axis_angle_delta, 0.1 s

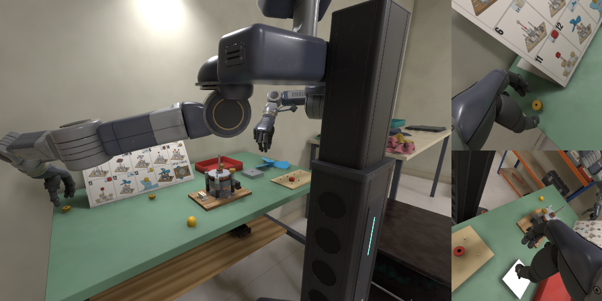R 319 -193 152, 0 0 -100, -34 94 0, 40, tips 15 19 124, 24 74 125, 6 74 125, -10 41 66, -21 39 59. L 557 555 53, 0 0 -100, -86 50 0, 47, tips 15 -16 125, 24 -78 125, 6 -78 125, -10 -40 66, -21 -39 59. Base. Camera -312 503 388, 78 -58 -26, -60 -80 -2

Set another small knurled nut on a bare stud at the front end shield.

right position: 0.0 0.0 0.0; gripper: 3.9; thumb: 0.0 0.0 0.0; index: 0.0 0.0 0.0; middle: 0.0 0.0 0.0; ring: 0.0 0.0 -0.1; little: 0.1 0.0 0.0
left position: 0.1 0.0 -0.5; gripper: 3.9; thumb: 0.0 -0.5 0.0; index: 0.0 0.5 0.0; middle: 0.0 0.4 0.0; ring: 0.0 0.0 0.0; little: 0.0 0.0 0.0
